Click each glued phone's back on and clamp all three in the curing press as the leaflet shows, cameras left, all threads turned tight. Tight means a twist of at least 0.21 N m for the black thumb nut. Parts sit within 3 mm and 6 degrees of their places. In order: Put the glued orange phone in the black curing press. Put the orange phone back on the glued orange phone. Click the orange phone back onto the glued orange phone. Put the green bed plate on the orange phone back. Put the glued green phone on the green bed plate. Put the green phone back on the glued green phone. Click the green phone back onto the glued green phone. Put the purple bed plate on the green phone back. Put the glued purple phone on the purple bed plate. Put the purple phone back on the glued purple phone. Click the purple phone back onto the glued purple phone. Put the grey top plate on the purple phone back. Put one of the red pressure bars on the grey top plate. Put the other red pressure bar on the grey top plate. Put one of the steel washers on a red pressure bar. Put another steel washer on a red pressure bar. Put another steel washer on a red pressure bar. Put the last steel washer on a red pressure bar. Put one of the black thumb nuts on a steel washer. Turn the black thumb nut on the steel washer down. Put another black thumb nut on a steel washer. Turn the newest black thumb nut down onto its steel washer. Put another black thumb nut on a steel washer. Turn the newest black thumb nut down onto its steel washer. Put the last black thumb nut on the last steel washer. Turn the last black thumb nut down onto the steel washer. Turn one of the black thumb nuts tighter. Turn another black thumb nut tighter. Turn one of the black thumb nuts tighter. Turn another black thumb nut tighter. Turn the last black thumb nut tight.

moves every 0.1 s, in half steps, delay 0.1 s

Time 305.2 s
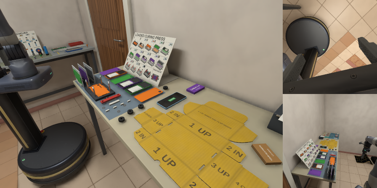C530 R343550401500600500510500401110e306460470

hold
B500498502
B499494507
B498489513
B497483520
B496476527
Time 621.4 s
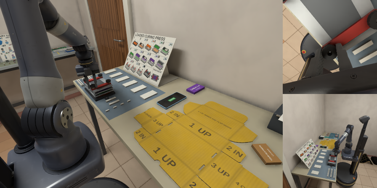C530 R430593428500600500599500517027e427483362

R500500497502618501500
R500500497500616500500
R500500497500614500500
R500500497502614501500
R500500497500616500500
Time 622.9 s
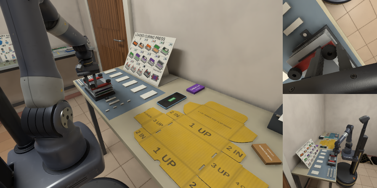C530 R430593429501600500404501472027e427483362

hold
R500500497500500500510
R500500497500500500506
hold
hold
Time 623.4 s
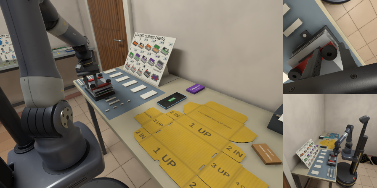C530 R430593429501600500404501472033e427483362

R501498498500474500500
R501498498500428500500
R501496498502396501500
R501496498502384501500
R503496497500382500500
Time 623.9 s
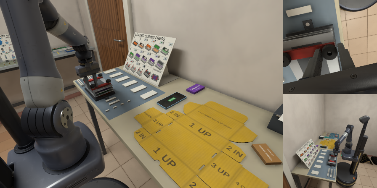C530 R430592429500600501434500425033e427483362

R501496496500384500500
R500496497500384500500
R501496498500386500500
R501498498500386500500
R501498498500386500500
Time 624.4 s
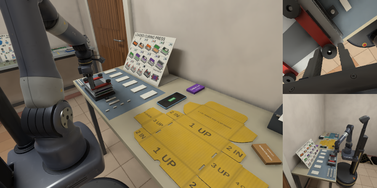C530 R430592428500600500536500407033e427483361

R501498498500384500500
R501498498500382500500
R501500498500382500500
R501500498500384500500
R501500498500384500500
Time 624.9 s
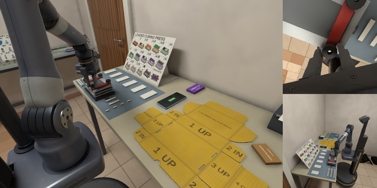C530 R430592428500600500597500478033e427483361

R501498498500386500500
R501498498500386500500
R500498500500384500500
R500500500500382500500
R501500498500382500500
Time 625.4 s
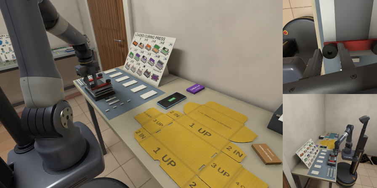C530 R430592429501600500557500582033e427483361

R501498498500384500500
R500498497500386500500
R500500497500386500500
R501500498500384500500
R501498498500382500500
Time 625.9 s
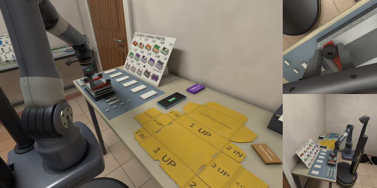C530 R430592429501600500453500588033e427483361

R501498498500384500500
R501500498502410501493
R501500498502456501500
R500498497500488500493
hold
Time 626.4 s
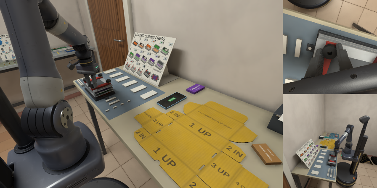C530 R430592429500600501406500534027e427483361

hold
R500498497500502500493
R501498498500528500504
R501498498500572500500
R501498498500604500500
R501498498500616500500
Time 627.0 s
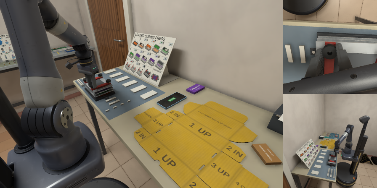C530 R430592429501600500423500564027e427483361

R501498498500616500500
R501498498500616500500
R501498498500616500500
R501498498500616500500
R501498498500616500500
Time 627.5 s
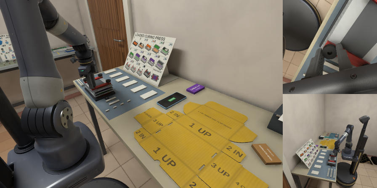C530 R430592429501600500521500598027e427483361

R501498498500616500500
R501498498500616500500
R501498498500616500500
R501498498500616500500
R501498496500616500500
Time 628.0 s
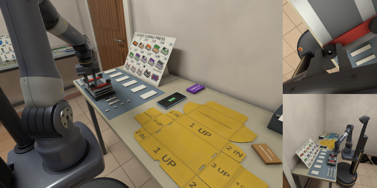C530 R430592429500600500596500527027e427483362

R501498496500618500500
R500498497500616500500
R500498497500616500500
R500498497500614500500
R500498497500616500500
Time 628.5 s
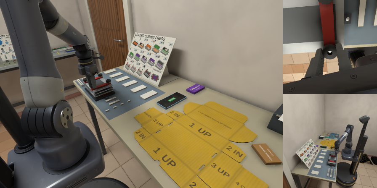C530 R430592429500600500576500435027e427483362

R500498497500616500500
R500498497500616500500
R500498497500616500500
R500498497500616500500
R500498497500618500500
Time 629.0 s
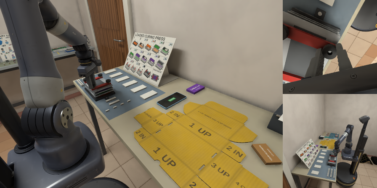C530 R430592429500600500468500405027e427483361

R500498497500618500500
R500498497500618500500
R500498497500588500500
R500498497500544500500
hold
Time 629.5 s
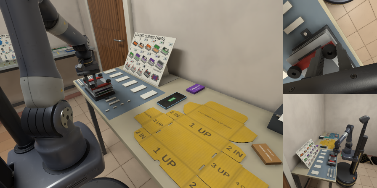C530 R430592429500600500405500467027e427483361

hold
R500498497500500500510
R500498497500500500506
hold
hold
